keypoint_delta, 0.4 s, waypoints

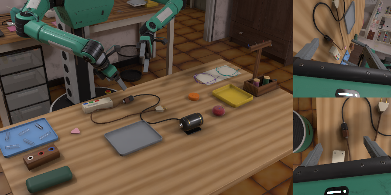R -137 739 1328, 38 86 32, 65 0 -76, 101. L -15 712 1472, -10 47 -88, -13 -88 -45, 110. Camera 857, 0 52 85, 100 0 0

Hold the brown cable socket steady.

R494490495494500507506500493 L500500500500500500501500500
